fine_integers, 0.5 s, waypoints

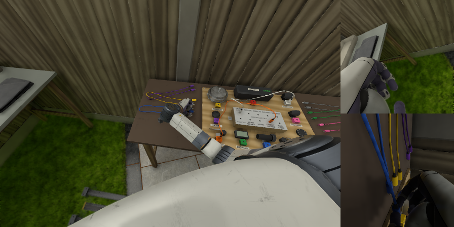R 497 -324 834, -28 -72 -64, 93 -36 0, 1, tips 18 34 107, 19 57 109, 6 44 62, -10 41 56, -22 41 51. L 390 469 1137, 0 0 -100, -100 1 0, 10, tips 17 -29 107, 18 -65 108, 6 -43 74, -10 -40 66, -21 -40 59. Base. Head -22 55. Camera 117 -27 1474, 53 -22 -82, -38 -93 0
49700,-32389,83372,20474,13987,-9608,143,1845,3403,10687,1892,5693,10879,606,4399,6234,-974,4129,5607,-2167,4096,5080,39049,46895,113670,-22117,22257,-23,983,1737,-2905,10656,1792,-6466,10782,621,-4310,7444,-972,-4010,6591,-2145,-3955,5943,0,0,0,-3871,9589

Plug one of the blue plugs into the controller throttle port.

49401,-32729,85520,21027,13980,-9007,0,1927,4866,9762,2133,4187,9873,605,4492,6175,-1023,4289,5548,-2123,4072,5109,39030,46900,113651,-22117,22257,-25,1003,1725,-2887,10662,1739,-6445,10788,612,-4322,7405,-957,-4019,6633,-2129,-3962,5945,2,5,1,-3871,9589
